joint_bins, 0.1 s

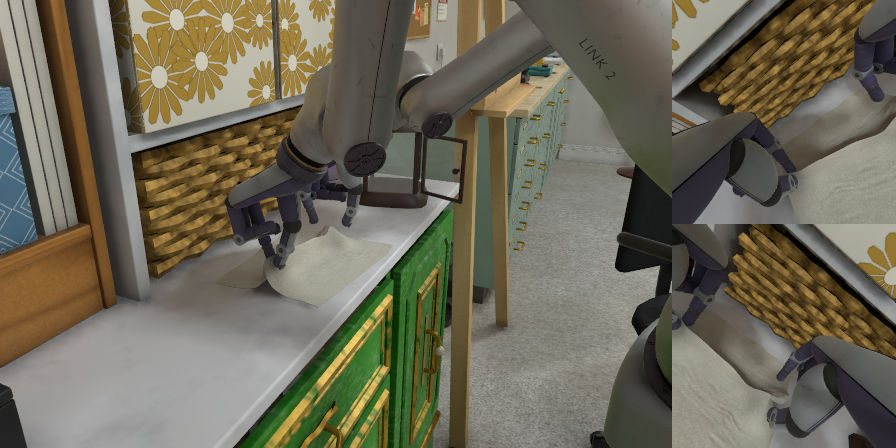R joints -41 69 72 -55 22 52, 590 236 827, 0 0 -100, 84 54 0, 18, tips 16 23 136, 25 79 138, 5 37 99, -11 31 88. L joints 21 26 129 -134 29 134, 506 393 824, 0 1 -100, -84 -54 0, 0, tips 17 -34 136, 22 -50 136, 6 -32 82, -11 -29 72. Camera -114 682 1135, 78 -51 -36, -55 -84 -1

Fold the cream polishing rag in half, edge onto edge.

128 129 127 135 127 119 30 128 129 128 128 128 128 128 128 128 128 128 128 128 128 128 128 128 128 1 128 128 128 128 128 128 128 128 128 128 128 128
